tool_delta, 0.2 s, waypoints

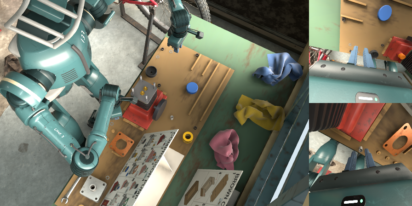R -176 1637 676, -1 100 0, 26 0 -96, 25. L 88 1530 934, 0 100 0, -50 0 -87, 18. Base. Camera 1696, -1 91 40, 100 1 0

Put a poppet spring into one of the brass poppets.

R500501522500500500500 L500500500
